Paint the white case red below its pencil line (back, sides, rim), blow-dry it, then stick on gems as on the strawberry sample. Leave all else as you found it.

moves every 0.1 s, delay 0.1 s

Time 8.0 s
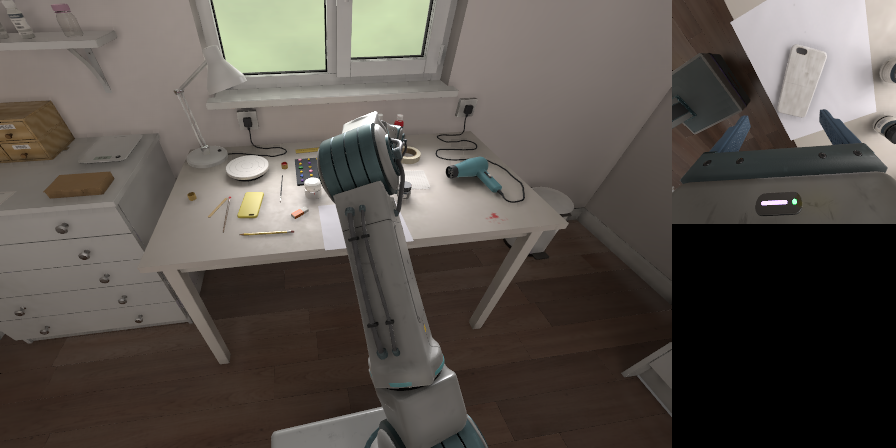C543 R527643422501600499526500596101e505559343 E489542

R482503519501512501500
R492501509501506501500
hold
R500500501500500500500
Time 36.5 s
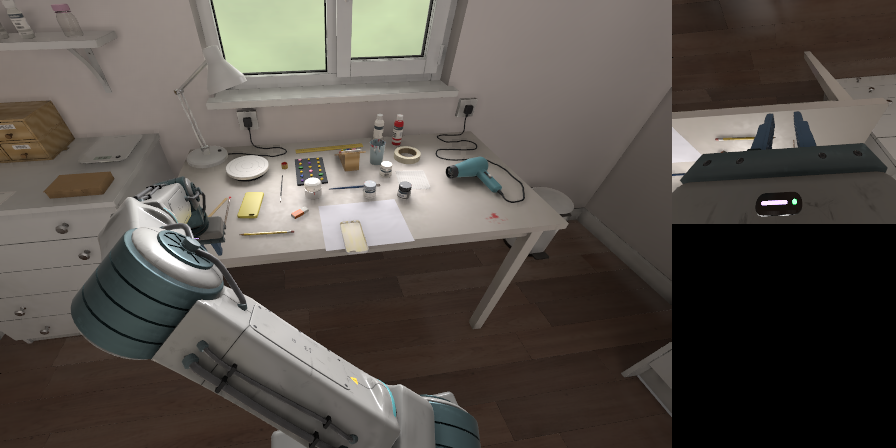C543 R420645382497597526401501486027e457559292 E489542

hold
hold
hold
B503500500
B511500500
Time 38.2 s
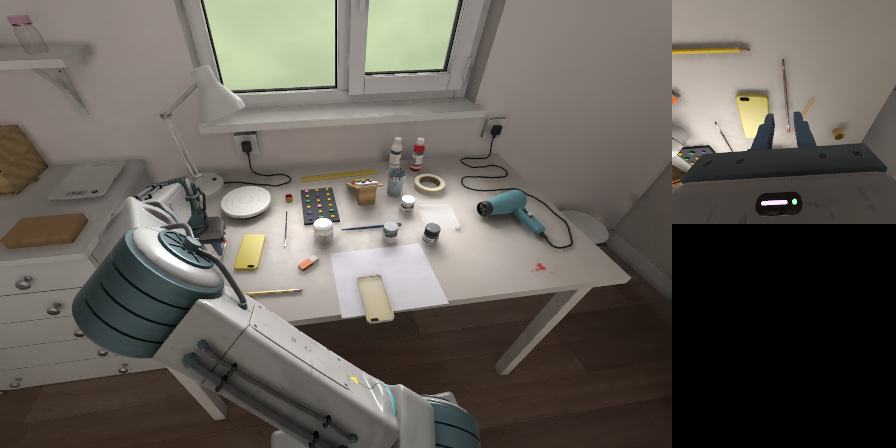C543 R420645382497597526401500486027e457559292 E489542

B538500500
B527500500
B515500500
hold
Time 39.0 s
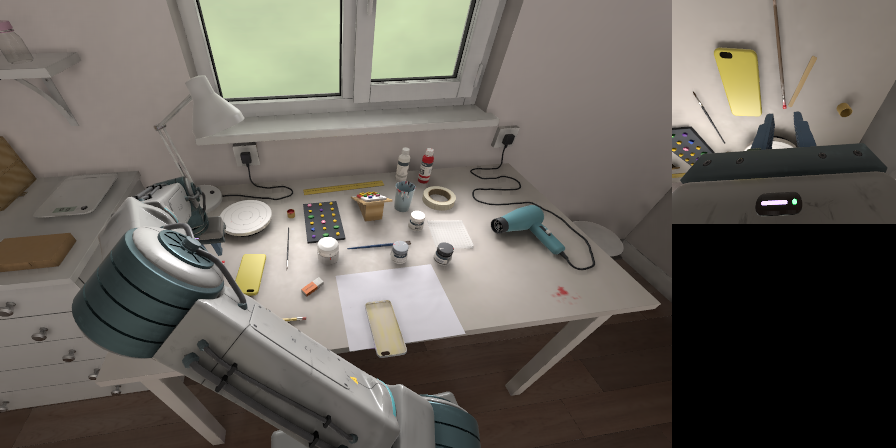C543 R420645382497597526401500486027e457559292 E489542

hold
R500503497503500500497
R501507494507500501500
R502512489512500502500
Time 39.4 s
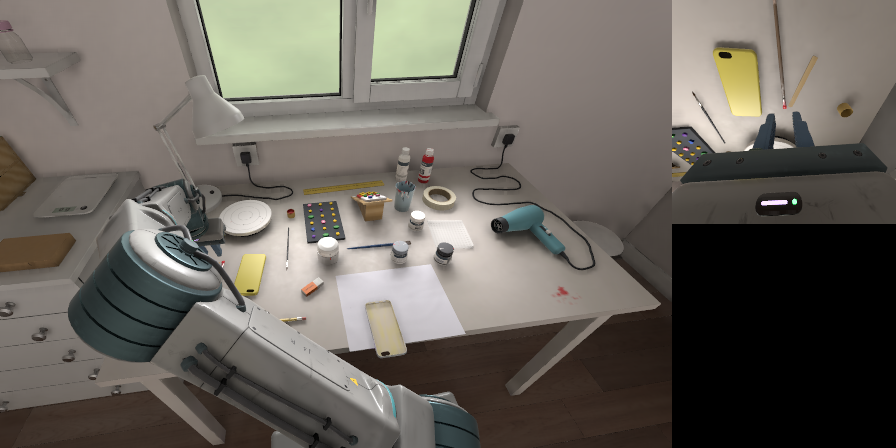C543 R420646382496596528401500486024e457559291 E489542

R503516486516500503496
R503518483518500503500
R503519482519500502500
R503519483519500502500
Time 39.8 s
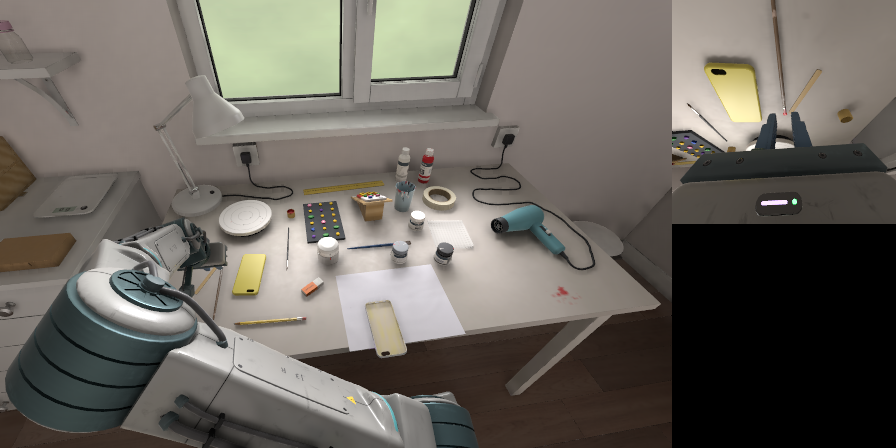C543 R421654375492585552401500486020e454558275 E489542

R503518483518500502497
R504518487515500502500
R502518491510500502500
R501517496505500501500
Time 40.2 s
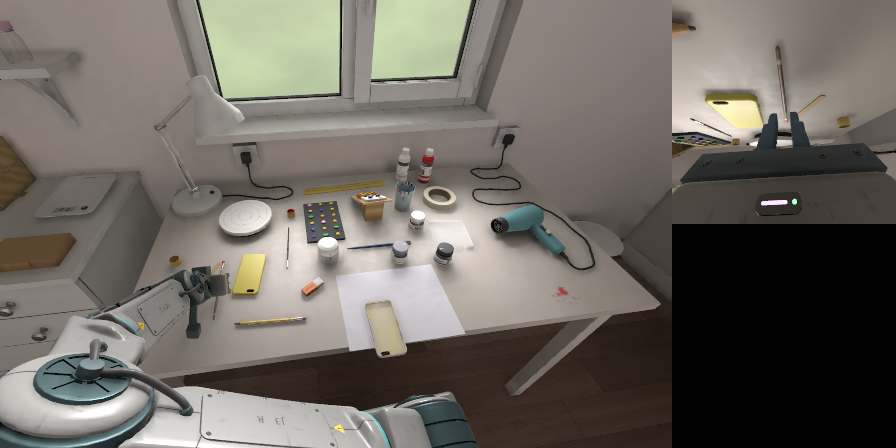C543 R422660369490573568401500486017e451564264 E489542

R500513499
R500508500
R500504500
R500502499
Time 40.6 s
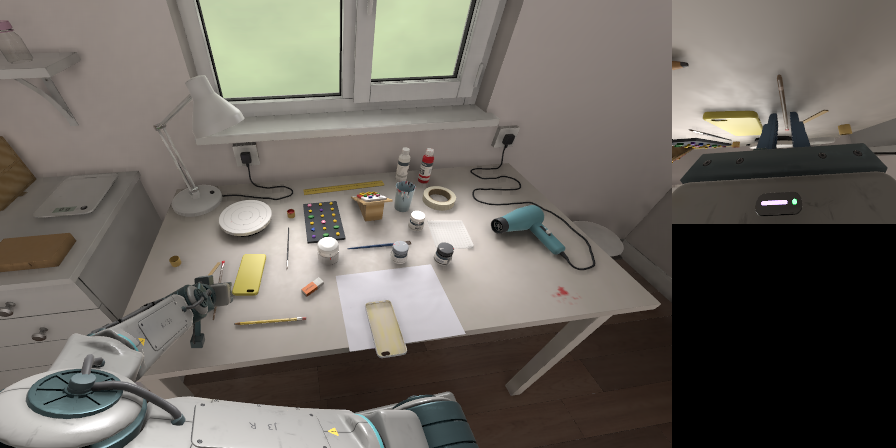C543 R422665369490571570401500486017e448568262 E489542

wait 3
R500501500
R500500500
R500499500500500500492
hold
hold
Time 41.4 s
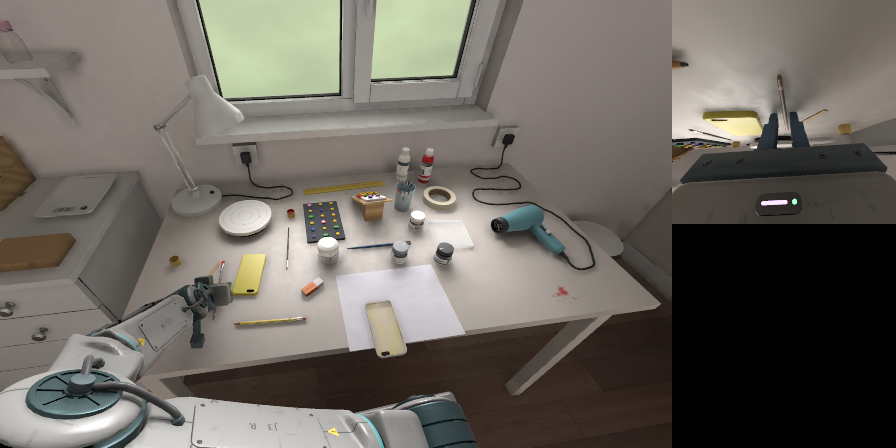C543 R422665369490570570401500486009e448568262 E489542

hold
R500500500499500500491
hold
hold
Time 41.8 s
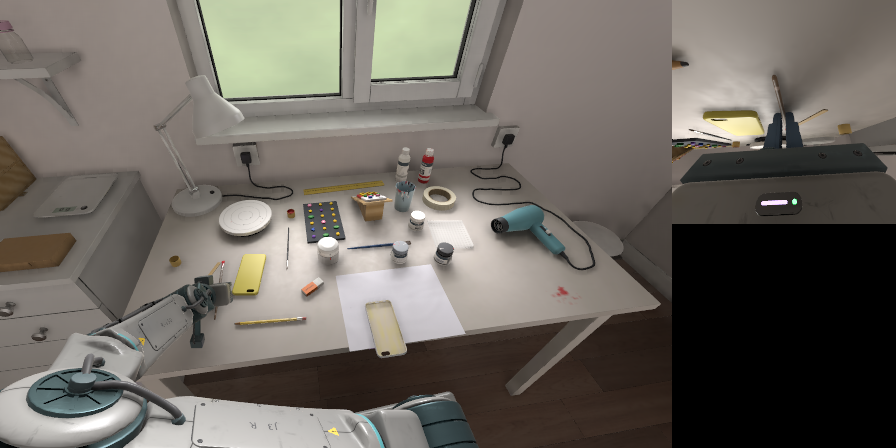C543 R422665369490571570401500486005e448568262 E489542

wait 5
R501495500
R503490499500501500500
R511485497498504500500
R522483494496508499500
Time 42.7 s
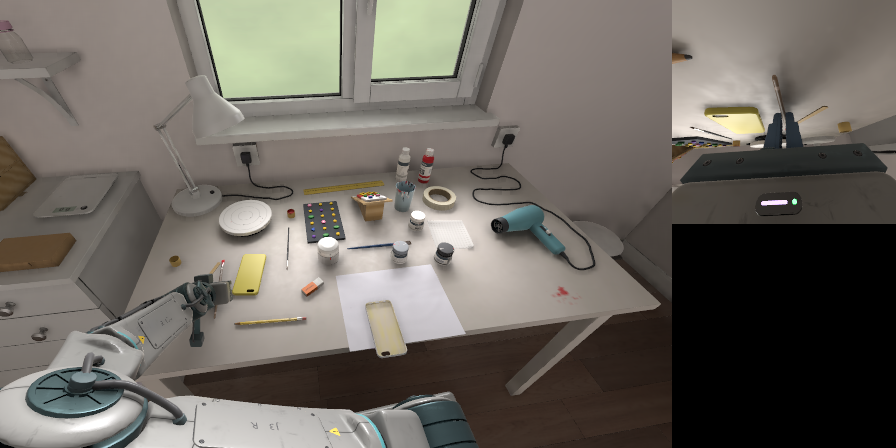C543 R422663369490571570401500486005e449567262 E489542

R537484491494514499500
R547487488493518500500
R551491487492520500500
R552492487491520501500
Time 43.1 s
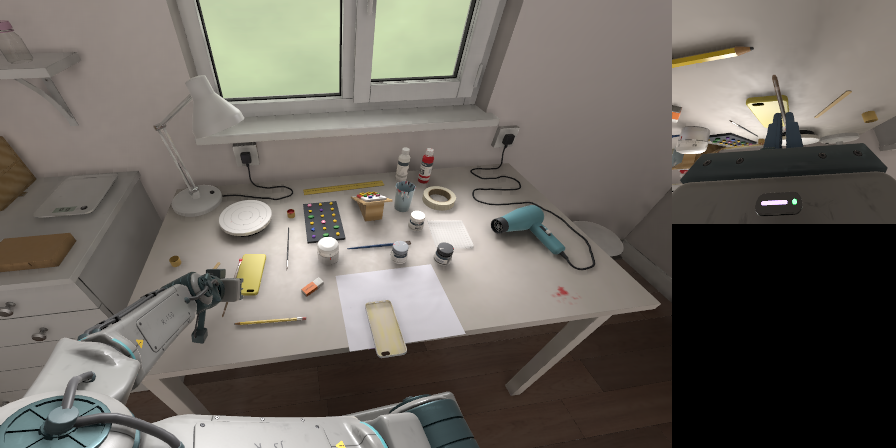C543 R436657365502576565400499504005e452563256 E489542

R551492486491520501500e506493495
R551492486491520502500e506492497
R550492485491520502500
R550492486491520503500
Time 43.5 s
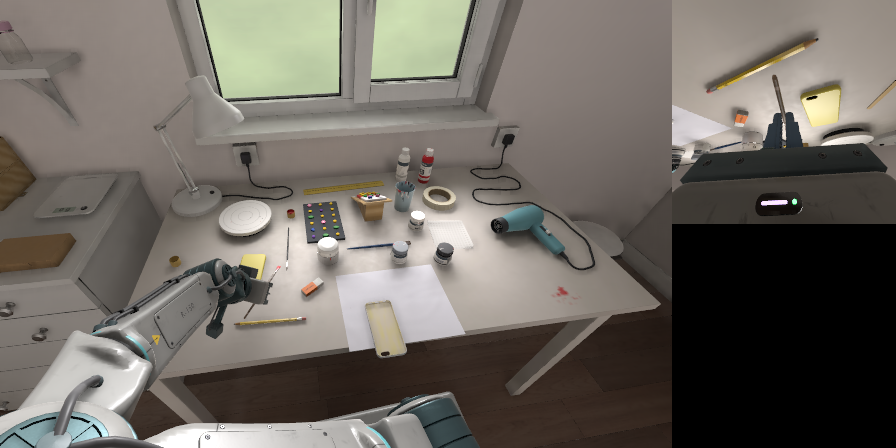C543 R457653359517584552405499532005e455560253 E489542

R550492486492520504500
R549493486492520504500
R549493485493520505500
R548492486493520505500
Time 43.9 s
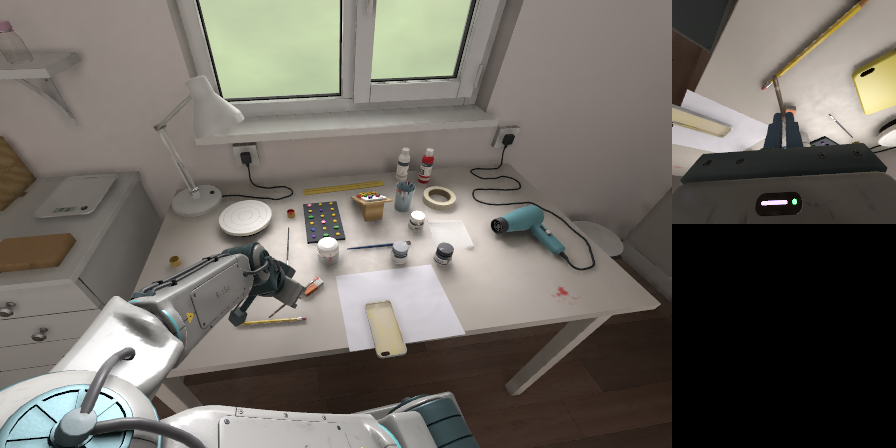C543 R478650353524591535418500557005e460553256 E489542

R548492486493520506500e512486515
R548493486494520506500
R548493486495519507500
R547493486495519507500
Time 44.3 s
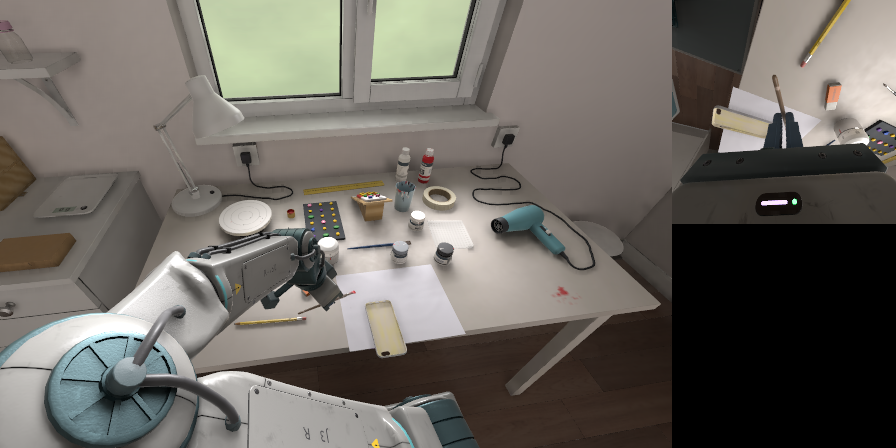C543 R498647347523595519438500579005e466546262 E489542

R547493487495520507500
R546493487496520507500
R546493487497520508500
R545493487497519508500
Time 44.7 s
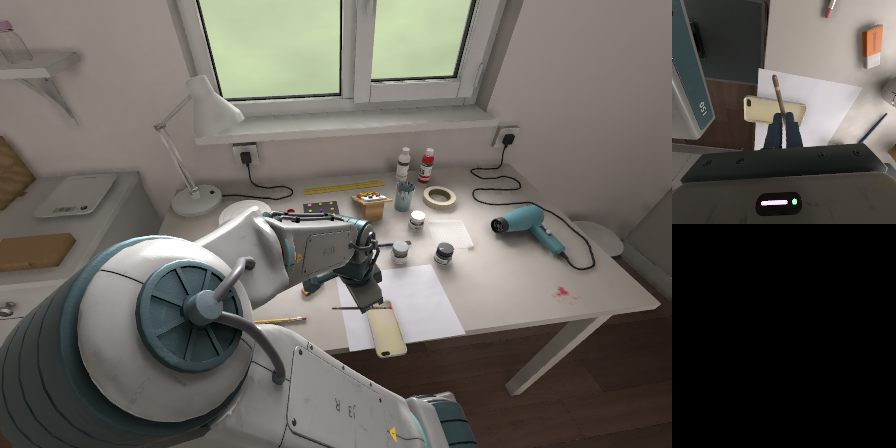C543 R518644341516598507463500593005e474539271 E489542

R536494490498515506500
R524496493499510504500
R511498496499505502500
R504500499
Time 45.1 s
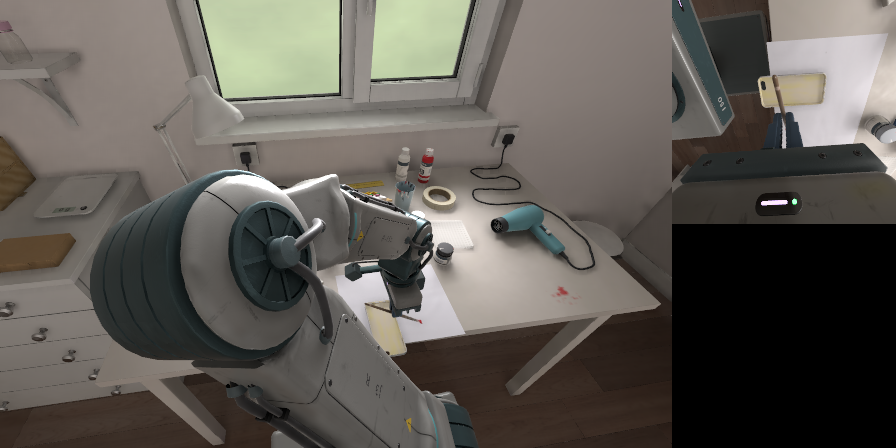C543 R533642337507600502484500599005e483534279 E489542

hold
hold
hold
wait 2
R496503504501500496509
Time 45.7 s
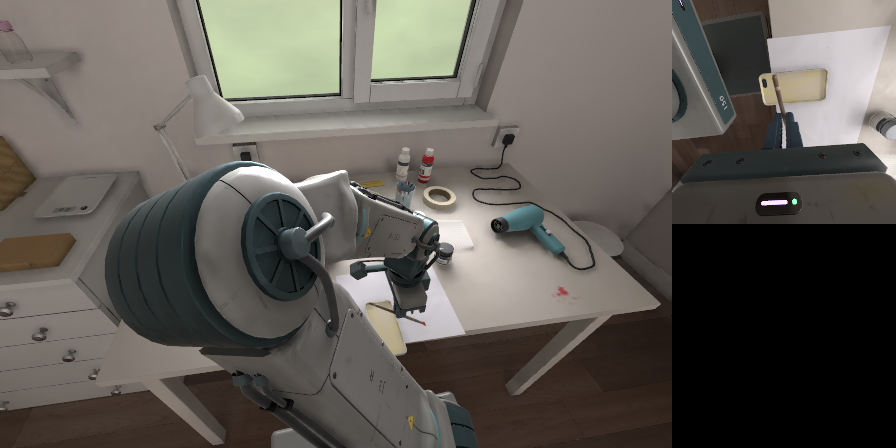C543 R534642337507600501486500599005e483534280 E489542

R490506508501500492500
R481511510502500486500
R476516508503500481500
R471520502504499476500
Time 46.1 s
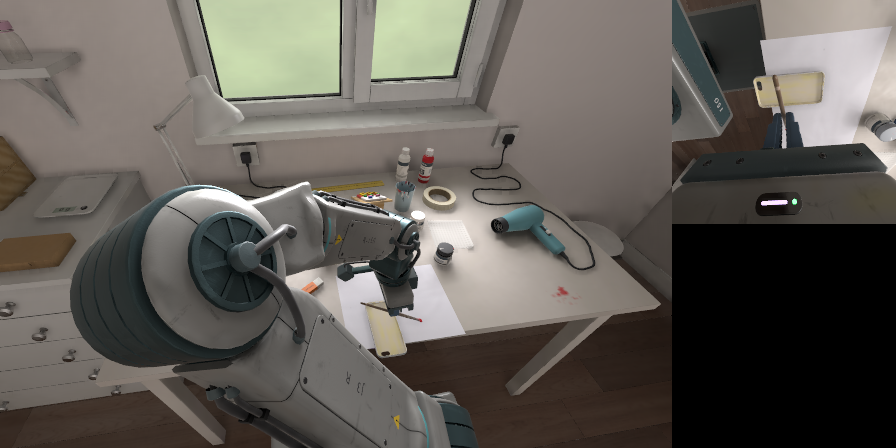C543 R528645340521598503486500599006e467545277 E489542

R469522498504499473500
R473523498504499476509
R479523500503499482500
R489519501502500490500
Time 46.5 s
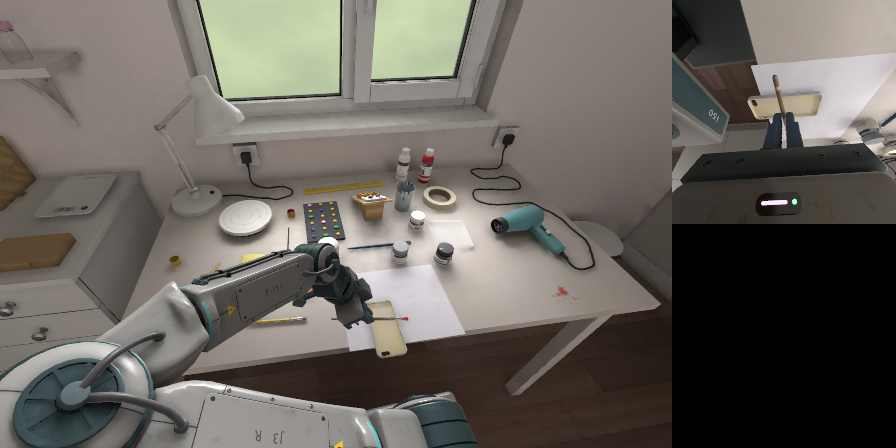C543 R518653340551586508485500599006e448569265 E489542

R496514500
R500508500500500501500
R501505500499500503500
R500503500499500503500
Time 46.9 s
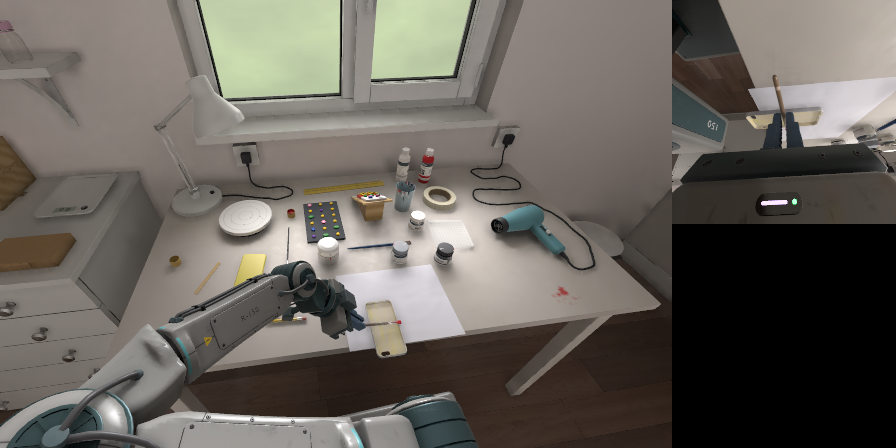C543 R515659340558581509485500599006e443579262 E489542

R500503501500500503500
R499502503
R499501507500500501500
R499500510
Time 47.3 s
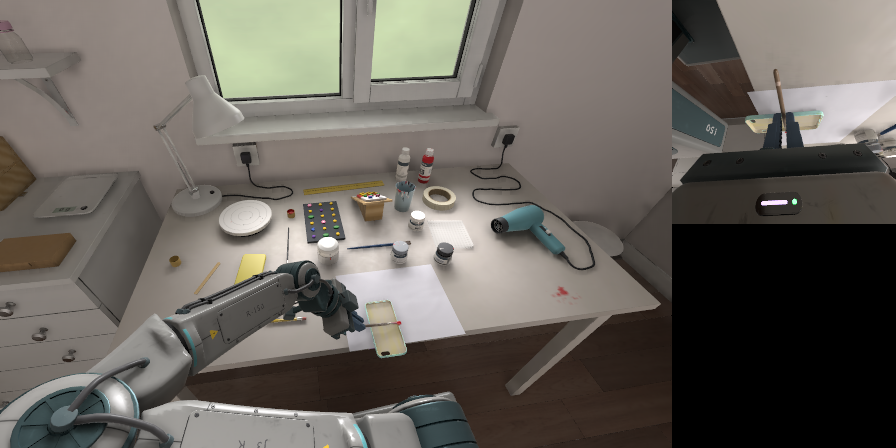C543 R514661340555583509485500599006e443577264 E489542

R499500511
R498500511500500501500
R498500512
R498500512
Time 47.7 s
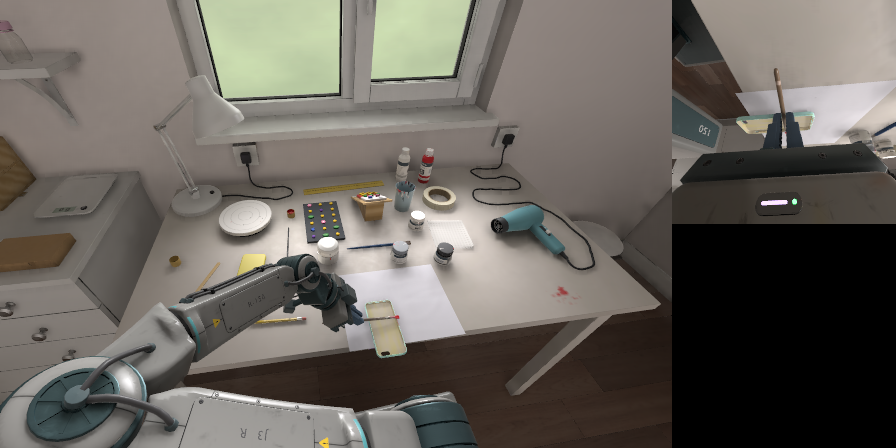C543 R514661345555583508485500599006e443577269 E489542

R499500512500500501500e499502511
R498498512499500504500e502495513
R498496512499500506500e507487515
R498495511499500507500
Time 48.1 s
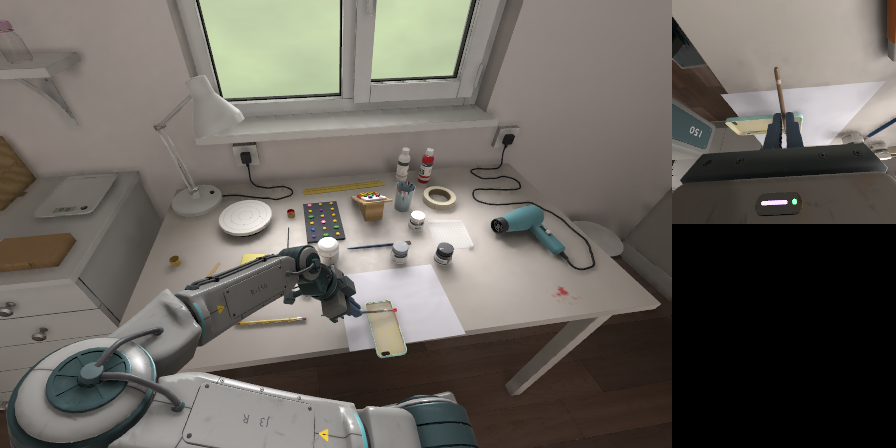C543 R513661350553585508485500599006e444577274 E489542

R499496510499499506500
R498496509499500506500
R497496508499500506500
R495497506500500504500
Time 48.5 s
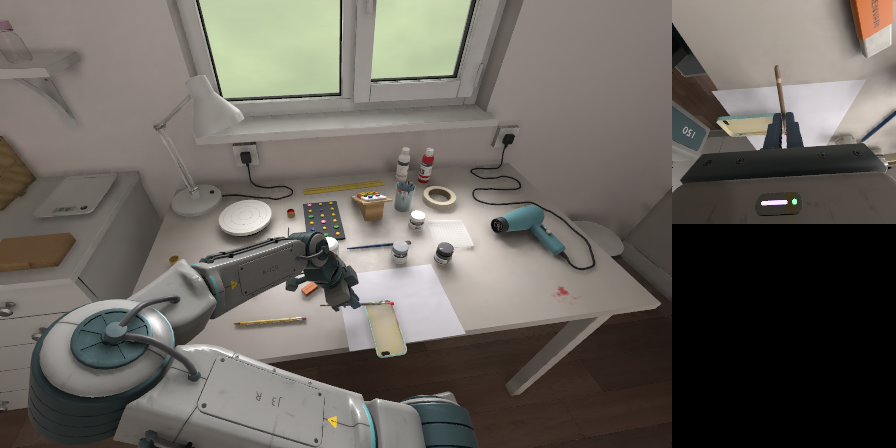C543 R512659354545589507485500599006e447570280 E489542

R493498503500500502500
R490499500500500501500
R489500499
R489500499500500501500
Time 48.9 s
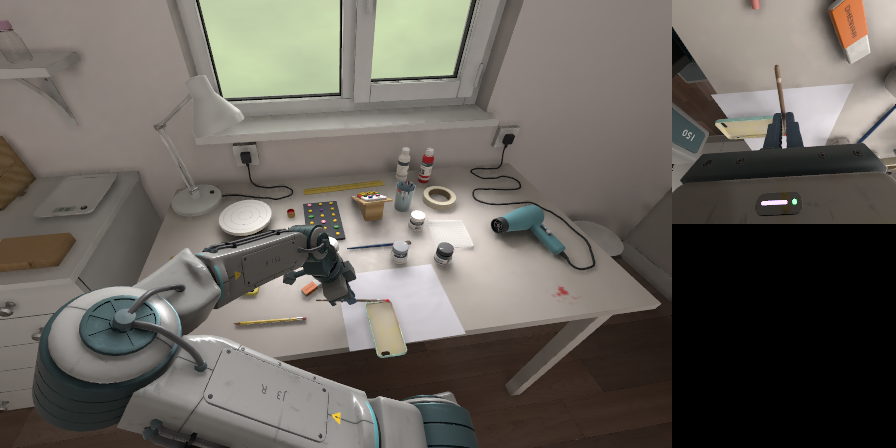C543 R509658355541591506485500599006e449567280 E489542

R488500498
R488500498
R489500498500500501500
R489500498
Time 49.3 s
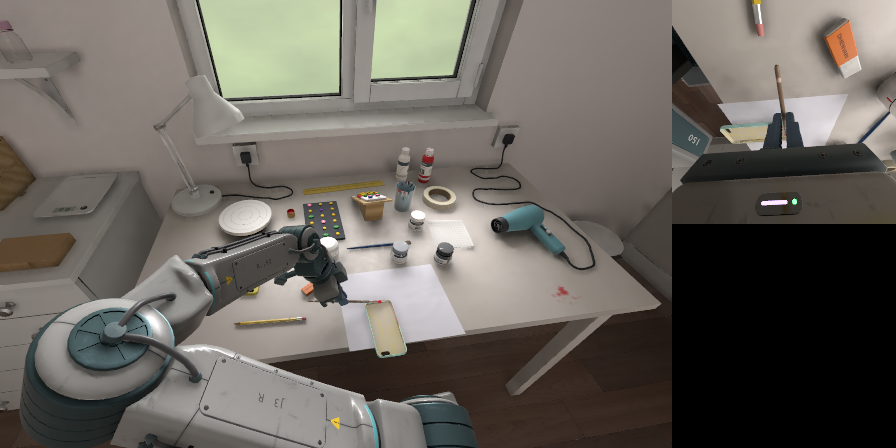C543 R504658355540591507485500599006e448568278 E489542

R489500498
R488500498499500501500
R489500498
R491500498
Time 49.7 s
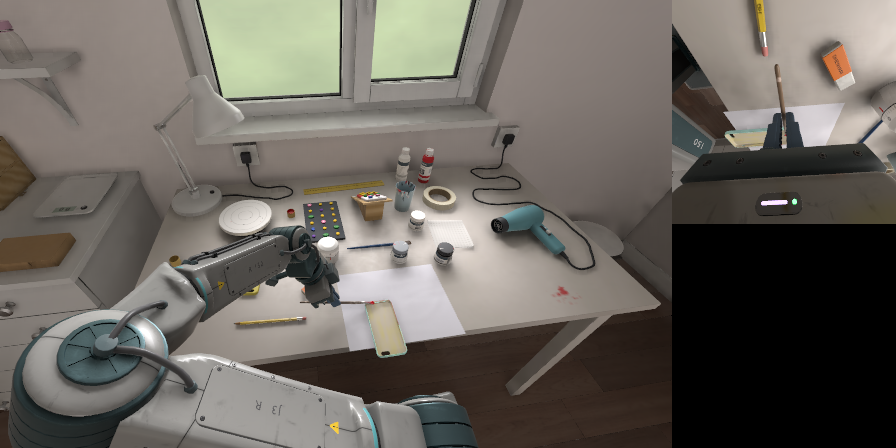C543 R500658354539592506485500599006e448568275 E489542

R492501496
R494502494500500499500
R497503492501500497500
R500504491501500496500
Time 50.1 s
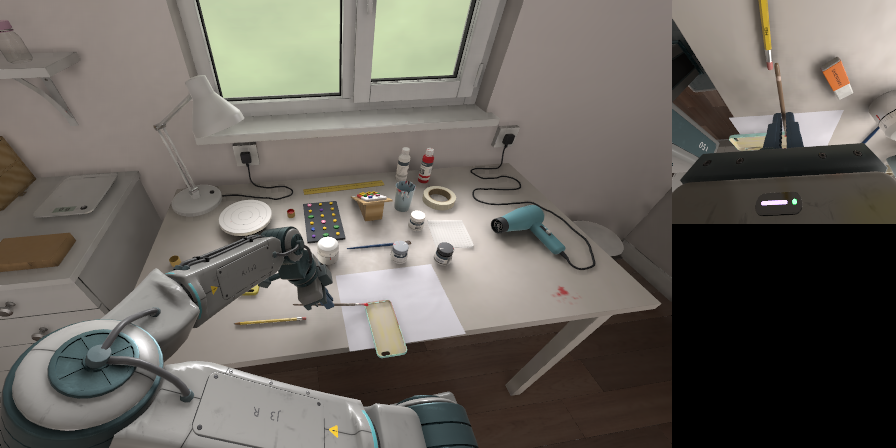C543 R496658352540592506485500599006e447570271 E489542

R501505490501500496500e493513486
R502505489500500496500
R502504488500500496500
R503503488
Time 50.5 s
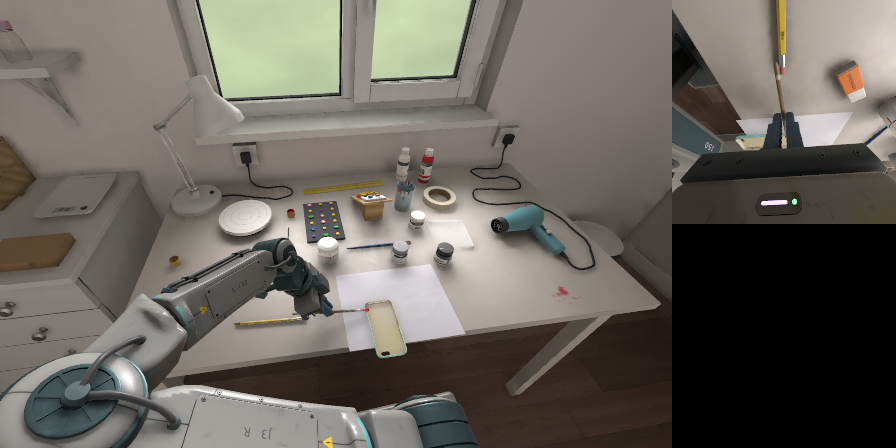C543 R496660348544589507485500599006e445574267 E489542

R502501488
R502500488500500501500
R502500488
R502500489
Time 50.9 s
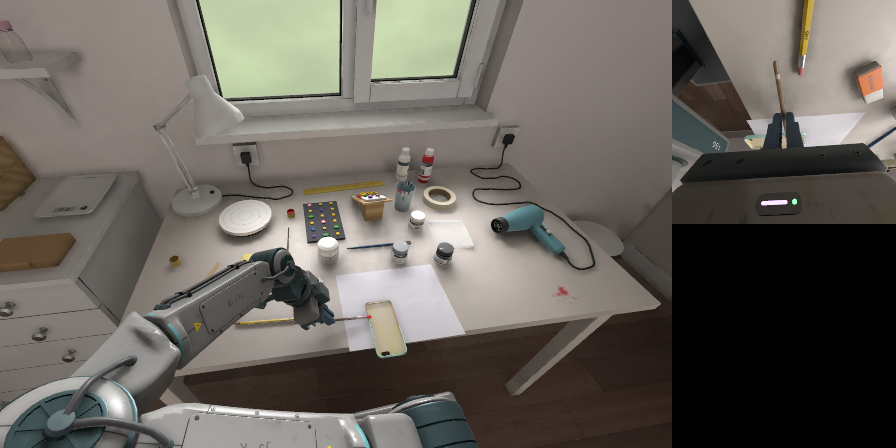C543 R497661342545589507485500599006e445574261 E489542

R502500489
R502500489500500501500
R501500491
R501500495
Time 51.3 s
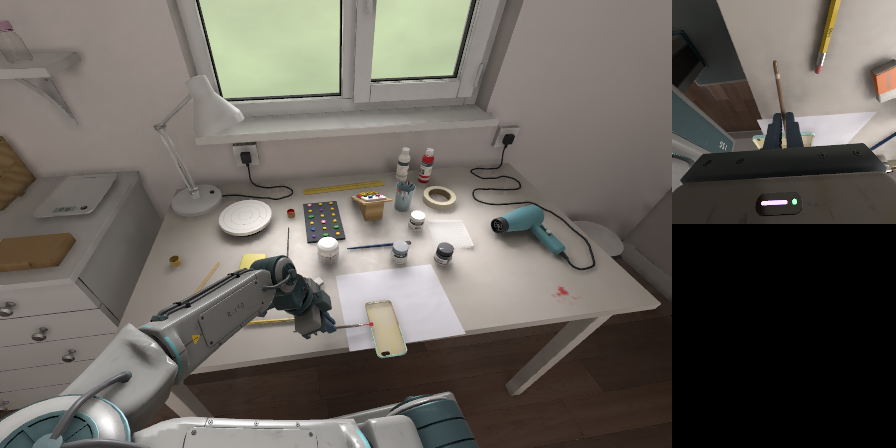C543 R498661338545589507485500599006e447572257 E489542

R500498499
R500491500
R502484500
R514480500499500504500
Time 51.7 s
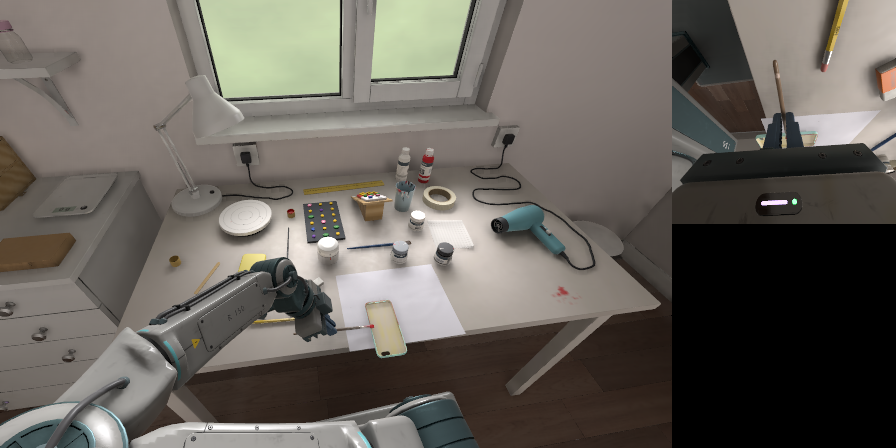C543 R498659337545589507485500599006e447571256 E489542

R527479501498500509500
R540480501498500513500
R547482500498500514500e539449534
R551484499498500515500e547449538
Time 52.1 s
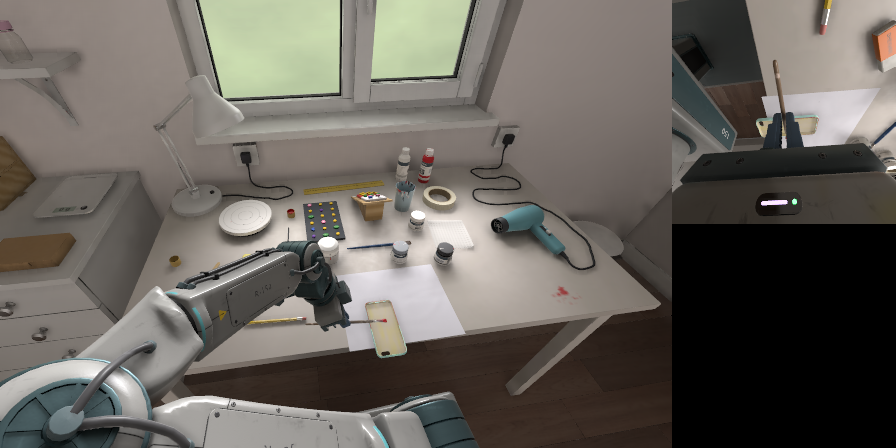C543 R508651337534594505484500599006e456557262 E489542

R551484500498500515500
R546485500498500514500
R538487500498500511500
R522492500499500506500
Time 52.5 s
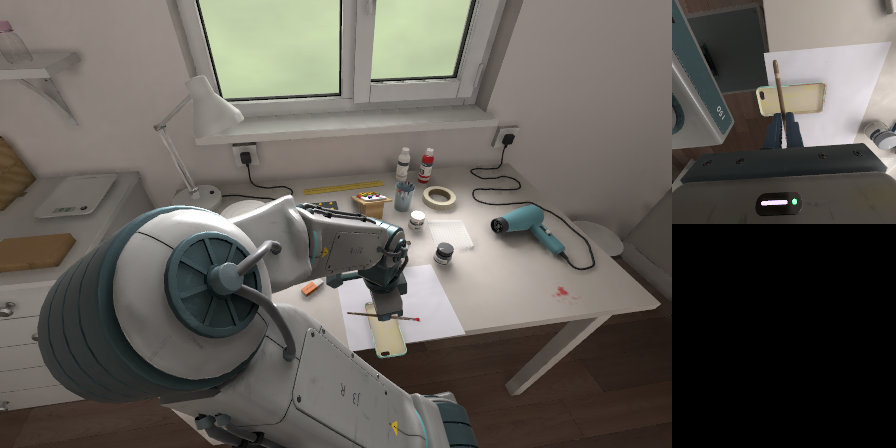C543 R528645337513599502484500599006e477537277 E489542

hold
hold
hold
hold
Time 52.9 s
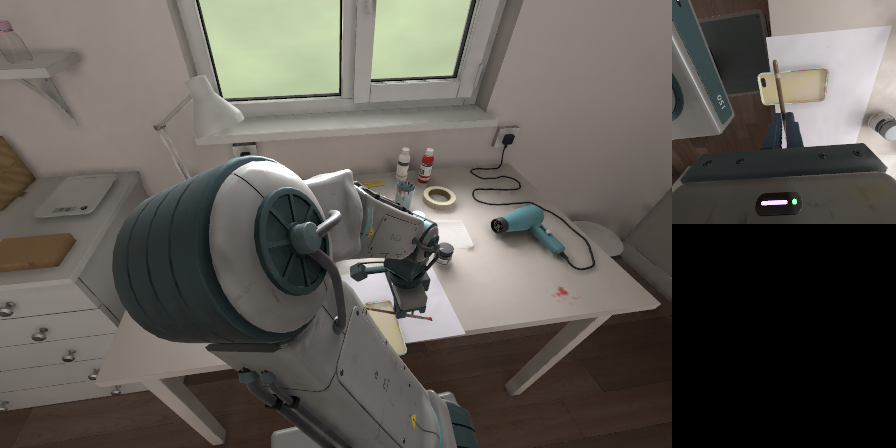C543 R534643337507600501484500599006e485533280 E489542

hold
hold
R494503505500500498490
R488507511500500496500
R479512518501500493500
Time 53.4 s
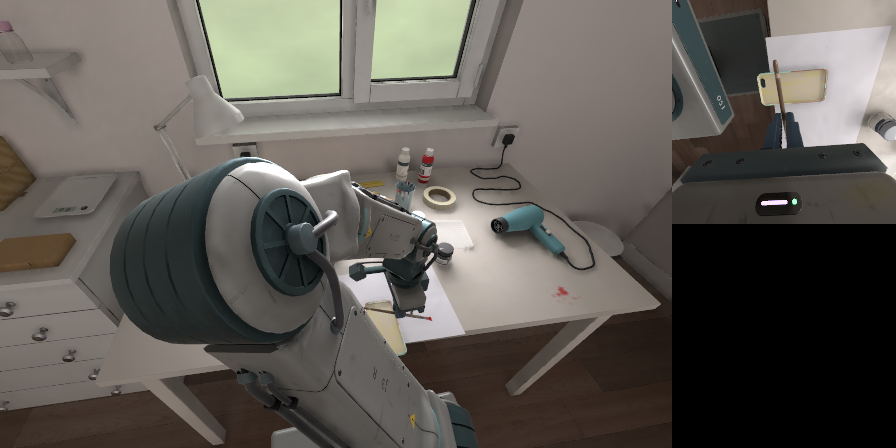C543 R533643338508600502485500599006e483534281 E489542

R473516522502500490500
R468518524502500488500
R467518525502501489500
R470518524502501490500
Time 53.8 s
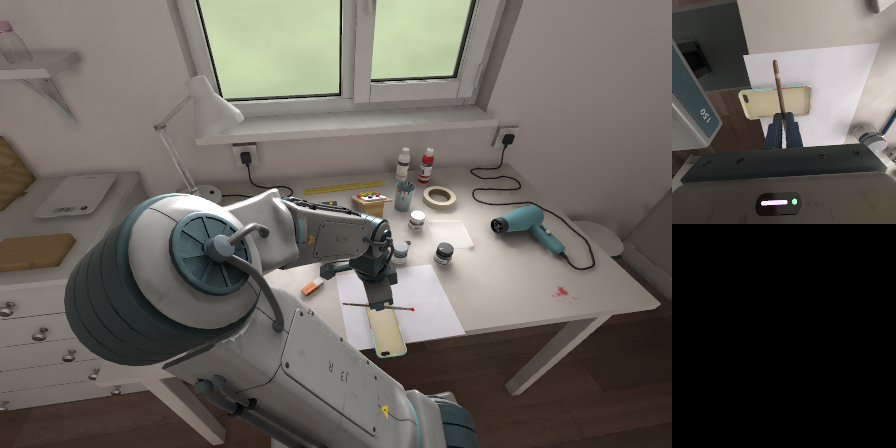C543 R521650348524597503485501599005e464549283 E489542

R474517522502500491500
R482515515501500494500
R491512507501500497500
R498509502
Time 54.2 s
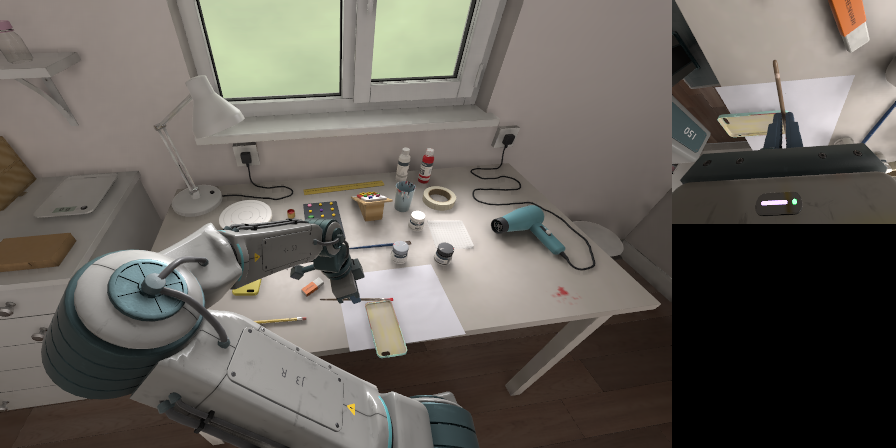C543 R512656355535594505486500599005e455559284 E489542

R499506500
R500503500
hold
R501498500
